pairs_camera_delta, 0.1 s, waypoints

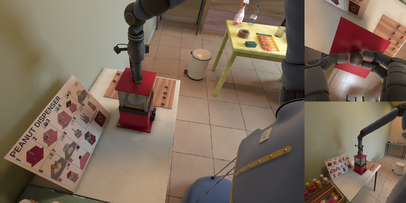R -69 -112 762, -5 67 74, -16 -74 66, 33, tips 0 -29 159, 15 27 160, -15 27 160. Base. Camera 788, 5 -67 -74

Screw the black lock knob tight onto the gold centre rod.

position x=+1 y=-1 z=+1 rotation rx=+1.4 ry=-19.4 rz=-21.3 grip=-1 thumb thumb_x=+0 thumb_y=+1 thumb_z=+0 index index_x=+0 index_y=+0 index_z=+1 middle middle_x=+0 middle_y=+0 middle_z=+0 | base forward=+0 left=+0 turn_left=+0.0
